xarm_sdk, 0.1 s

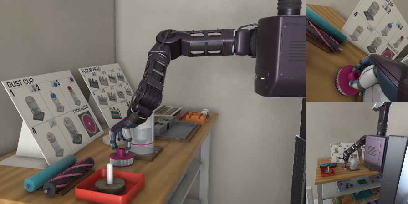R 537 -46 43, 0 0 -100, 86 -50 0, 21, tips 13 20 105, 20 53 106, 6 54 106, -8 34 55, -18 33 50. Base. Camera 451 968 381, -1 -98 -18, -100 1 0
arm.set_servo_cartesian([537.1, -45.8, 43.3, -179.9, 0.2, 59.8])
arm.set_gripper_position(217)
arm.move_thumb(12.7, 20.3, 105.0)
arm.move_index(19.7, 53.4, 105.8)
arm.move_middle(5.6, 53.7, 105.8)
arm.move_ring(-8.3, 34.2, 55.3)
arm.move_little(-17.8, 32.6, 49.7)
base.move(0.0, 0.0, 0.0)

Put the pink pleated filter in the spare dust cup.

arm.set_servo_cartesian([537.0, -45.8, 43.2, -179.8, 0.2, 59.8])
arm.set_gripper_position(59)
arm.move_thumb(13.2, 27.7, 102.9)
arm.move_index(19.7, 51.4, 104.3)
arm.move_middle(5.5, 50.8, 104.2)
arm.move_ring(-8.3, 34.2, 54.9)
arm.move_little(-18.0, 33.1, 49.3)
base.move(-0.1, 0.0, 0.0)
